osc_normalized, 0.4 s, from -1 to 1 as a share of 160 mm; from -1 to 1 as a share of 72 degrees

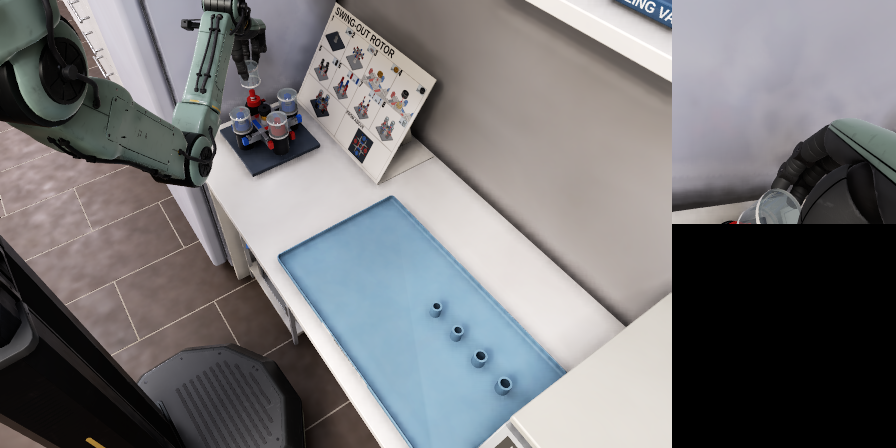R 549 460 208, 1 -1 -100, 69 72 0, 42, tips 19 24 148, 31 86 150, 8 86 149, -13 51 68. Base. Camera 91 -565 949, 36 51 -79, 81 -59 -2

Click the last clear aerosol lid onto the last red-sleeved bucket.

[0.000, 0.034, -0.125, 0.000, 0.000, 0.000, 0.52, 0.000, 0.000, 0.000, 0.000, 0.000, 0.000, 0.000, 0.000, 0.000, 0.000, 0.000, 0.000, 0.000, 0.000, 0.000]
